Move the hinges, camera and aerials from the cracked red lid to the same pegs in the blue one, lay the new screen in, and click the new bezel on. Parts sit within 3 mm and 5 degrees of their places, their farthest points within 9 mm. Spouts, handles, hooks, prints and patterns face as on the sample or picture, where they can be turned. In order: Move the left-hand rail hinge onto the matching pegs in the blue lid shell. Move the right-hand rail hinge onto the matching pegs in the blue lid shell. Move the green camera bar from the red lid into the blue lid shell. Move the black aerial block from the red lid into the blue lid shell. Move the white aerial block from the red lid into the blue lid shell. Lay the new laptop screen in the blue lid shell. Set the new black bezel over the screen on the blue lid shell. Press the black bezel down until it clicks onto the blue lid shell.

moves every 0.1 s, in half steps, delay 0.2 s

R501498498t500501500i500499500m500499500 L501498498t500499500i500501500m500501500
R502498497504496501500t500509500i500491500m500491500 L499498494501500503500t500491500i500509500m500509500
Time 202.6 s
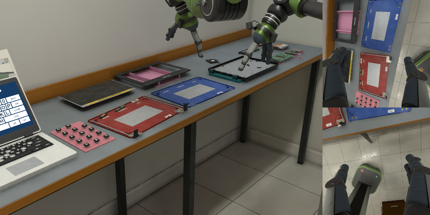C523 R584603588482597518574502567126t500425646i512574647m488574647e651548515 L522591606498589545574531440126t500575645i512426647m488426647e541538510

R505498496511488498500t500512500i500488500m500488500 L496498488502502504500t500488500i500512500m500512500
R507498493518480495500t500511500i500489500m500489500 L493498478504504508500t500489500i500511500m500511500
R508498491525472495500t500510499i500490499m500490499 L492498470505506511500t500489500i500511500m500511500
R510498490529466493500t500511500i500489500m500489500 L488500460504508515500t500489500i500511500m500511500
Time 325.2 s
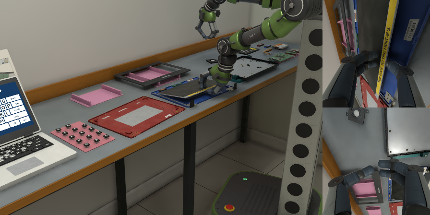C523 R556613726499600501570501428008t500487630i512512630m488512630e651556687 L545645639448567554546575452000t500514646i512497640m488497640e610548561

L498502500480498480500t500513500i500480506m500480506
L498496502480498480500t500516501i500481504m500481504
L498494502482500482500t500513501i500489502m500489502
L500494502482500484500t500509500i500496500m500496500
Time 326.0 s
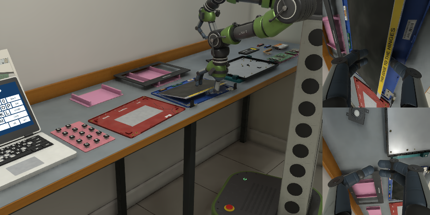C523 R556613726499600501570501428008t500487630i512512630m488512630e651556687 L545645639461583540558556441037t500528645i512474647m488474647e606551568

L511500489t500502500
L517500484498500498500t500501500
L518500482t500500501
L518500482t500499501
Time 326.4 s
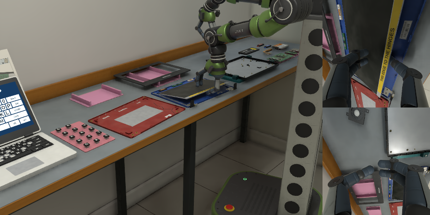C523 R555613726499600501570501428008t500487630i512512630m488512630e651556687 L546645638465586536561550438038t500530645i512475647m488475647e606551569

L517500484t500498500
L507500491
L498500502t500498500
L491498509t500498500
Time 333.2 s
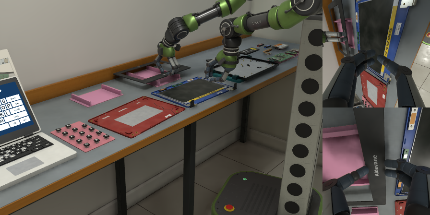C523 R506643681499600500572500431031t500476629i512524630m488524630e594548684 L552631631455577546554564445004t500511646i512490647m488490647e616542553

R502478502
R502486502t500509496i500493498m500494498
hold
hold
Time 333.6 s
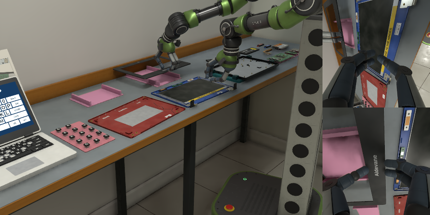C523 R506639681499600500572500431031t500476629i512524630m488524631e597549685 L552631631455577546554564445004t500511646i512490647m488490647e616542553

hold
R502498500 L478494500496502498500
L450488499492504497500
L415480492487504491500
L392476485483506488500
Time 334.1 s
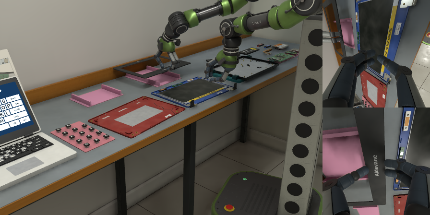C523 R506638681500600500572500431031t500476629i512524630m488524631e597549685 L550631631456577546554564444004t500511646i512490647m488490647e618543557

L377474474482506480500
L372476467483506476500
L371490477481504476500
R504498498 L372508489480502484500
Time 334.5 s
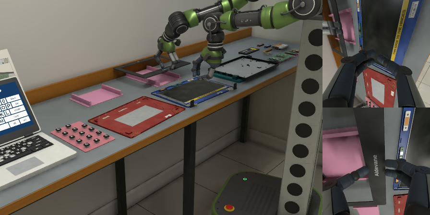C523 R506638681499600500572500431031t500476629i512524630m488524631e597549685 L533628629463584540556554438004t500511646i512490647m488490647e614551578

R516494482 L378526488486496499500
R533492465 L387534471494492517500
R555494442 L404528443510490523500
R573496422502502500500 L422514419522492524500
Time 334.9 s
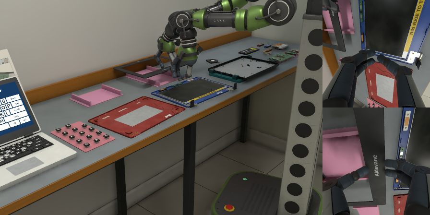C523 R506638680500600500572500431031t500476629i512524630m488524631e599550685 L513630626470589533559545433004t500511646i512490647m488490647e597556589

R586500411 L443500415528496521500
R589500405502504500500 L461492428526498518500
R589502405 L477492452517498512500
R587504405 L489494475
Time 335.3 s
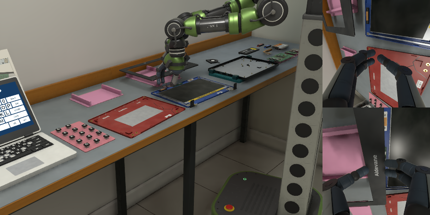C523 R517638668499600501572501430031t500476629i512524631m488524631e608553682 L500632615459581542556559441004t500511646i512490647m488490647e597557593

R589504405500502500500
R585504409
R575512424500502500500
R555520442
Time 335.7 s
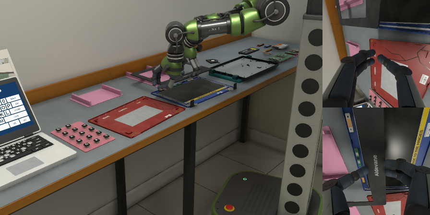C523 R531638652499600501570501429031t500476629i512524631m488524631e615555681 L497631610455577546554564445004t500511646i512490647m488490647e597557594

R535520466500502500500 L502498500
R516514482
hold
hold
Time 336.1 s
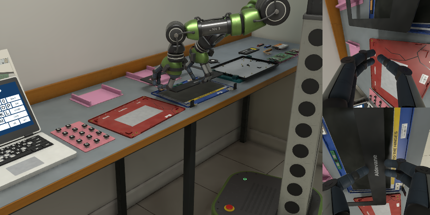C523 R540641643499600502570502428031t500476629i512524631m488524631e616555679 L497631610455577546554564445004t500511646i512490647m488490647e597557594

hold
hold
hold
hold
L504498502
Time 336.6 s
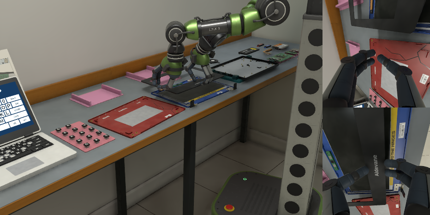C523 R540642643499600501570502428031t500476629i512524631m488524631e616555679 L497631610455577546554564445004t500511646i512490647m488490647e597557594

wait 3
R517500486
R533504471 L504498500
R548508457
R552510453498500500500
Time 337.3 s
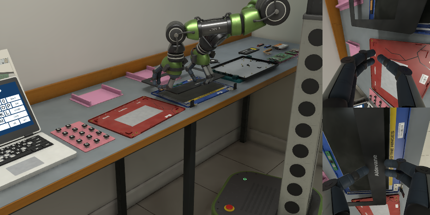C523 R542642641499600501570502428031t500476629i512524631m488524631e617555678 L497631610455577546554564445004t500511646i512490647m488490647e597556594

R548518457
R539526466
R526532479
R515534488
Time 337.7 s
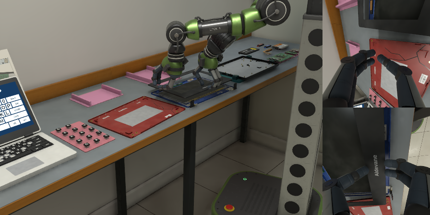C523 R549645634499600501570501428031t500476629i512524631m488524631e618555677 L498631610455577546554564445004t500511646i512490647m488490647e597556594

R508530497
R504524500
R502514500
hold
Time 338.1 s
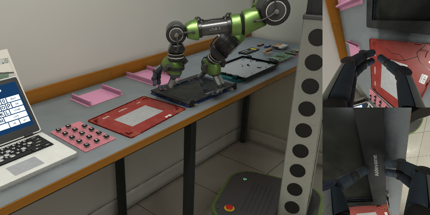C523 R551650633499600501570501428031t500476629i512524631m488524631e616554674 L498631610455577546554564445004t500511646i512490647m488490647e597556594

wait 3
Rt500504498i500496499m500497499
Rt500499500i500499500m500499500
Rt500498500i500502500m500502500
Rt500497500i500503500m500503500
R502500502t500496500i500505500m500505500
Rt500493500i500505500m500505500
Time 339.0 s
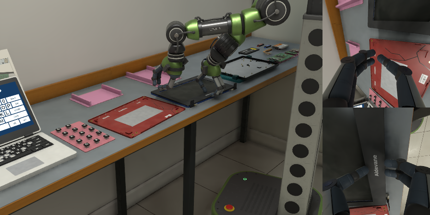C523 R551651633499600500570501428032t500475629i512525631m488525631e616554674 L498631610455577546554564445004t500511646i512490647m488490647e597556594

R502500502t500494501i500504500m500504500
hold
hold
hold
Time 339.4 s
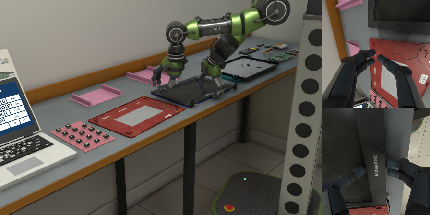C523 R551651633499600501570501428044t500469629i512530631m488530631e616554674 L498631610455577546554564445004t500511646i512490647m488490647e597556594

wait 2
R502498500
R502496500
R502488500
R502478502
R502474502
R502478502
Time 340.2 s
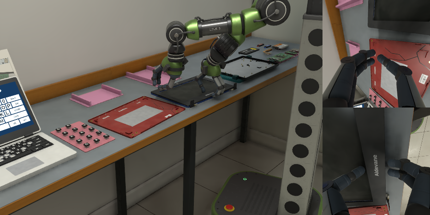C523 R550650633499600501570501428046t500468630i512531631m488531631e617554674 L498631610455577546554564445004t500511646i512490647m488490647e597556594

hold
hold
hold
hold
